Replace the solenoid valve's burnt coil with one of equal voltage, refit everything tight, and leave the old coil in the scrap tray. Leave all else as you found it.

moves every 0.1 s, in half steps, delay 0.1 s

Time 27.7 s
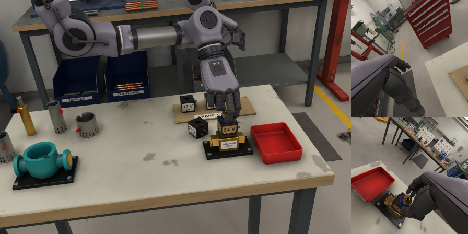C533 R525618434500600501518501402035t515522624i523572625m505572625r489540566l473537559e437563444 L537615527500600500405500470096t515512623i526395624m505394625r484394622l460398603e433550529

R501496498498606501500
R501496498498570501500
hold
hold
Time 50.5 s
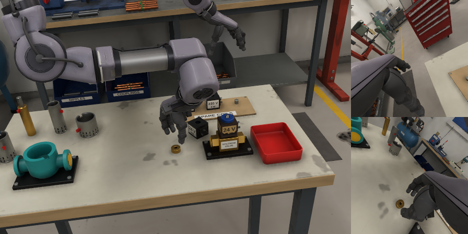C533 R491631435500600500448500586044t515518624i523577626m505576625r489540563l473538557e430563408 L537615527500600500405500470096t515512623i526395624m505394625r484394622l460398603e433550529

R542416497499516502500r500500502l500500501
R565440498502522501500l500500501
R584466497502528501500
R597484496500530500500
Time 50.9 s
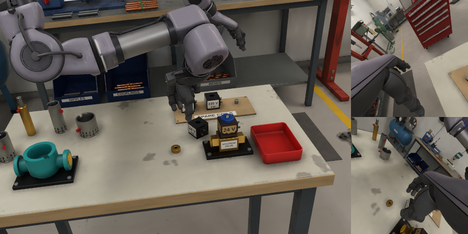C533 R499615435500600500457500590046t515516624i523577626m505577625r489540566l473538559e434560401 L537615527500600500405500470096t515512623i526395624m505394625r484394622l460398603e433550529

R601496495500530500500
R597502496500528500500
R571516497500520500500
R542532499499512498500
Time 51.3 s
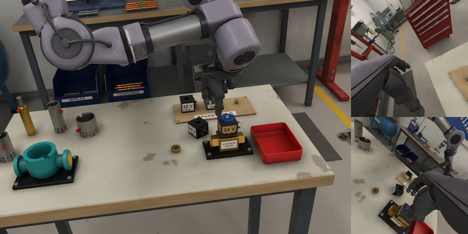C533 R519613434499600501478499597046t515516624i523577626m505577625r489540566l473538559e449556405 L537615527500600500405500470096t515512623i526395624m505394625r484394622l460398603e433550529

R516542500
R504538499
R500524500500500500500
hold
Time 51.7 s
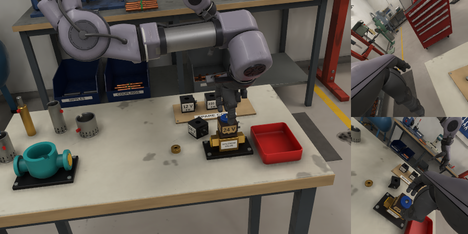C533 R525620434500600500483500599046t515516624i523577626m505577625r489540566l473538559e455555410 L537615527500600500405500470096t515512623i526395624m505394625r484394622l460398603e433550529

hold
hold
Rt500501500i500498500m500499500
R500500500501498498500t500505500i499495500m500495500
Rt500508500i499491500m500492500
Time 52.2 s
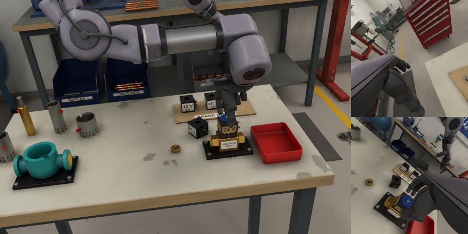C533 R525621434500600500483500599046t515516624i523577626m505577625r489540566l473538559e455555411 L537615527500600500405500470096t515512623i526395624m505394625r484394622l460398603e433550529

R498500499500500500500t500511500i499490500m500490500
Rt500509500i500497500m500495500
Rt501500500i500497499m500500499
R500502500t501503499i500497499m500499499r500500499l500500499
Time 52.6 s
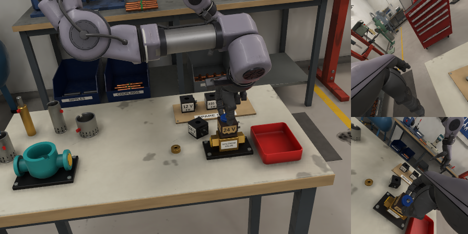C533 R525621434500600500482500598031t515524625i522569626m505569625r489540566l473538559e455555410 L537615527500600500405500470096t515512623i526395624m505394625r484394622l460398603e433550529

R500500500t501507498i500494499m500496499r500500497l500500497
R500498500t501509498
R498494499t501511498i499493499m500494499r500500497
R498480499i499493498r500500497l500500498
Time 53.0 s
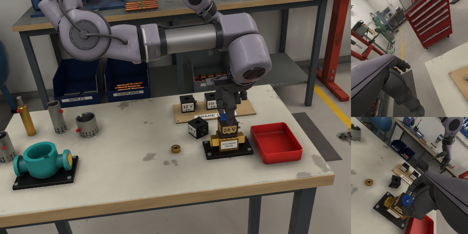C533 R525621434500600500482500598029t515525624i522568626m505569625r489540563l473538557e455555410 L537615527500600500405500470096t515512623i526395624m505394625r484394622l460398603e433550529

R496466501t501511498m500493498l500500498
R481458501m500495498r500500497l500500498
R460462501l500501498
R429476501r500501497l500501498
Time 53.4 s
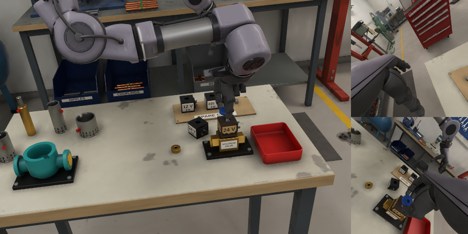C533 R523615434500600500483500598028t515524624i522567625m505567625r489540560l473538555e452555407 L537615527500600500405500470096t515512623i526395624m505394625r484394622l460398603e433550529

R405494504500498500500
R391508504r500501498l500501498
R397520504
R414546503501498502500
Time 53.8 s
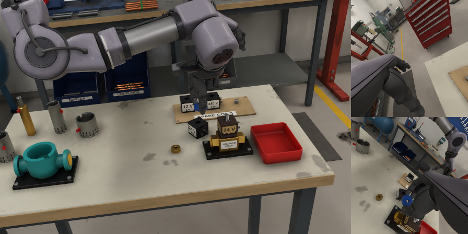C533 R506612435501600500482500598028t515524624i522567625m505567625r488541557l473539553e434558397 L536615527500600500405500470096t515512623i526395624m505394625r484394622l460398603e433550529

R435570502r500501499l500501499
R464578502
R485574502500498500500
R498558501
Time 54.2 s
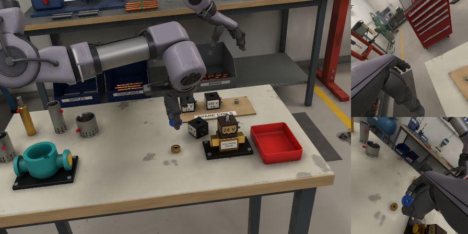C533 R491625435500600500481500598028t515524624i522567625m505567625r488542556l472540551e422561398 L536615527500600500405500470096t515512623i526395624m505394625r484394622l460398603e433550529

R502540501
R500520500
R500506500
R500500500
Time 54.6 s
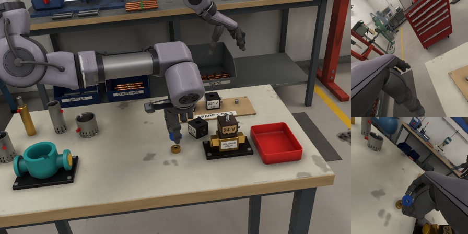C533 R491634435500600500480500598028t515524624i522567625m505567625r488542556l472540551e423562402 L537615527500600500405500470096t515512623i526395624m505394625r484394622l460398603e433550529

hold
hold
R498518501
R495536503
R495542505
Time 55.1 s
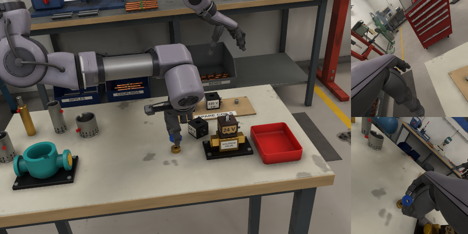C533 R491636435500600500480500598028t515524624i522567625m505567625r488542556l472540551e424562403 L537615527500600500405500470096t515512623i526395624m505394625r484394622l460398603e433550529

R499532502
hold
R500506500
hold
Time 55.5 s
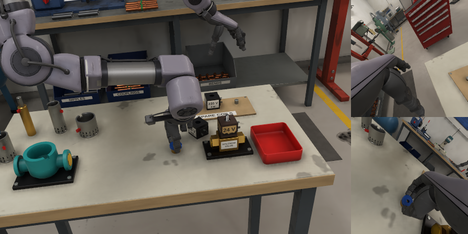C533 R490642436500600500480500598028t515524624i522567625m505567625r488542556l472540551e425563406 L537615527500600500405500470096t515512623i526395624m505394625r484394622l460398603e433550529

hold
Rt501509498i500496499m500497499r500501500
Rt500503500i500499500m500499500r500501500
Rt500499500i500501500m500501500r500499500
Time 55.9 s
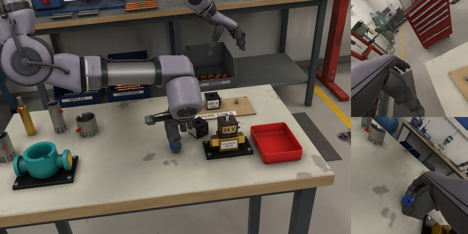C533 R490642436500600500480500598028t515524624i522567625m505567625r488543556l472540551e425563406 L537615527500600500405500470096t515512623i526395624m505394625r484394622l460398603e433550529

Rr500499500
Rt500499500i500501500m500501500
R500496500i500501500m500501500
R500476500t500497500i500503500m500503500
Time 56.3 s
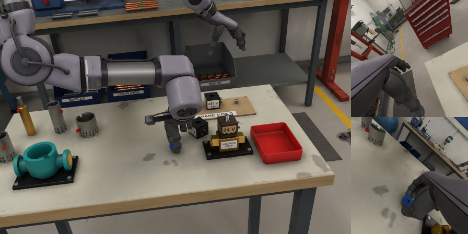C533 R490642436500600500480500598031t515522625i522569625m505568625r488542556l472540551e425563406 L537615527500600500405500470096t515512623i526395624m505394625r484394622l460398603e433550529

R500450500t500494500i501507500m500507500r500499503l500499502
R501422498500502500500t500491500i501510500m500510500r500499505l501498505
R507404498t500492500i501509500m500510500r500500506l501498506
R526402497500502500500r500499506l500499505
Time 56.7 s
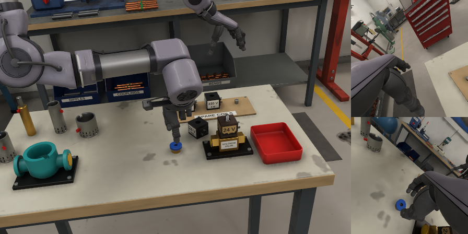C533 R490630436500600500481500598047t515515625i523577625m505577625r488541560l473538554e422562402 L537615527500600500405500470096t515512623i526395624m505394625r484394622l460398603e433550529

R551412498500504500500i500503500r500499505l500500504
R580438498500506500500
R601468495500506500500
R611490496502506501500r500500501
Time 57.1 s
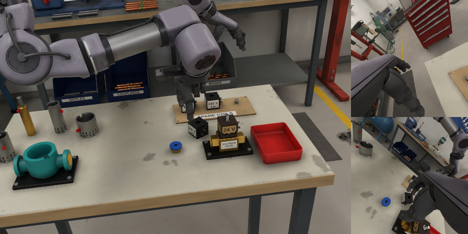C533 R503614435501600500484501599055t515512625i524581625m505581625r489540565l473538559e429559396 L536615527500600500405500470096t515512623i526395624m505394625r484394622l460398603e433550529

R607500495500506500500
R587526495
R557552497500504500500
R525560501
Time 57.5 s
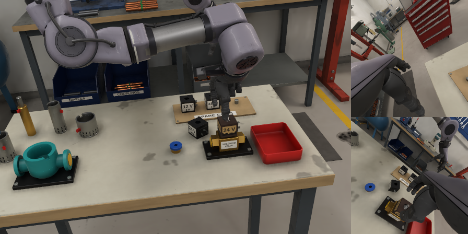C533 R523617434500600500487500599055t515512625i524581625m505581625r489540566l473538559e449556406 L537615527500600500405500470096t515512623i526395624m505394625r484394622l460398603e433550529

R506552500499500498500
R500530500
R498512499
hold
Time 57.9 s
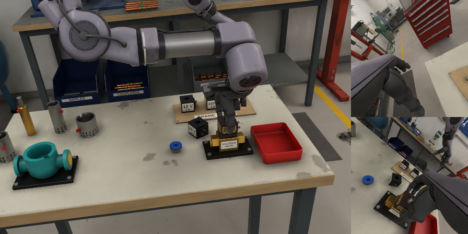C533 R525625434500600500487500599055t515512625i524581625m505581625r489540566l473538559e454555411 L536615527500600500405500470096t515512623i526395624m505394625r484394622l460398603e433550529

hold
Rt500502500i500498500m500499500
R500502500t500505500i500495500m500495500
R500502500499500502500t500509500i499492500m500492500
Rt500511500i499490500m500490500
